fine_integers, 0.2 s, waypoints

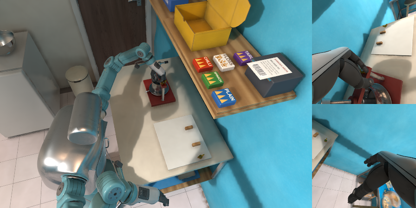R 469 -275 347, 0 0 -100, 100 0 0, 96, tips 15 -12 123, 21 106 124, 4 106 125. L 463 439 220, 0 1 -100, -94 33 0, 12, tips 15 -18 124, 19 -47 117, 6 -43 74. Base. Camera 502 -444 1144, -4 61 -80, 100 7 1
46929,-27539,34691,22215,22207,10,9600,1503,-1202,12308,2122,10562,12425,404,10632,12533,46266,43856,22033,-18168,25614,92,1247,1463,-1763,12425,1891,-4689,11705,636,-4330,7430,0,0,0

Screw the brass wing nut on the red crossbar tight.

47024,-27568,34618,22224,22213,1,9600,1500,-1198,12309,2123,10560,12426,403,10630,12534,47180,42812,23790,-18201,25581,105,2194,1519,-1693,12423,1525,-6907,12434,634,-4331,7441,21,-6,-6
